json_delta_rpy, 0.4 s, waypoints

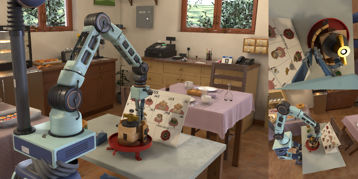R 499 -49 154, 0 -1 -100, -100 1 0, 9. Base. Camera -727 -914 674, 78 58 -23, 60 -80 1

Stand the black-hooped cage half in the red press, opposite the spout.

{"arm": {"position": {"x": -4.9, "y": 0.3, "z": -10.9}, "rotation": {"roll": 0.1, "pitch": 0.2, "yaw": 0.2}, "grip": 0.00}, "base": {"forward": -0.2, "left": 0.2, "turn_left": 0.0}}
